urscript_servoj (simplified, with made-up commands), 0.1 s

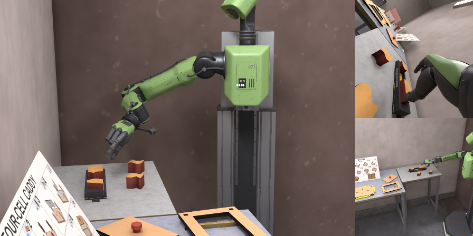R joints -14 67 115 -40 44, 524 -446 89, 49 -41 -77, 87 16 47, 44, tips 15 6 124, 15 88 126, 6 43 74, -10 41 66. Torso joints 620. Base. Camera 1963 15 474, -97 -16 -17, -16 99 -1
servoj([-0.2435, 1.1655, 2.0088, -0.6949, 0.7596])
rq_move(137)
set_thumb([0.015, 0.006, 0.124])
set_index([0.015, 0.088, 0.126])
set_middle([0.006, 0.043, 0.074])
set_ring([-0.010, 0.041, 0.066])
set_torso([0.620])
set_base([0.000, 0.000, 0.0000])

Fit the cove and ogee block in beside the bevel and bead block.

servoj([-0.3592, 1.3257, 1.9839, -0.4751, 0.7543])
set_index([0.015, 0.087, 0.126])
set_middle([0.006, 0.044, 0.074])
set_base([0.000, 0.000, -0.0001])
